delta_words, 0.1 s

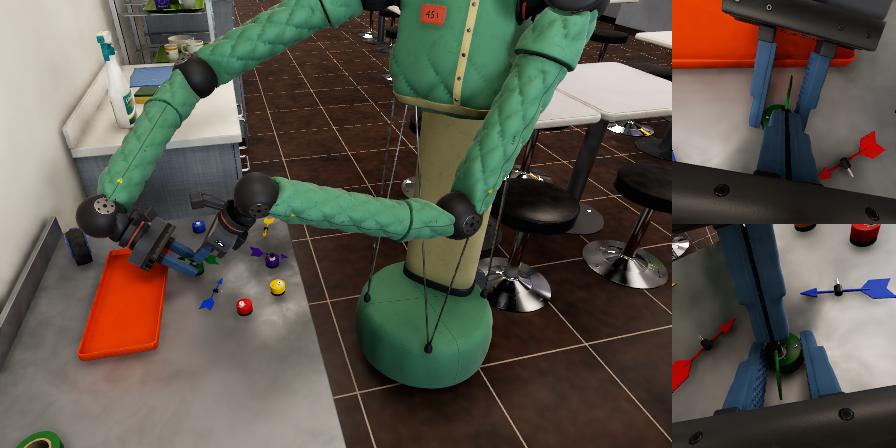R -303 621 736, 82 58 -4, -5 0 -100, 29. L -287 597 739, -66 75 5, 6 -1 100, 1. Camera 639, 0 57 82, 100 0 0

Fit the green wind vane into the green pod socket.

R right 0 tipaway 0 close 28 L left 1 down 6 tipright 2 close 1
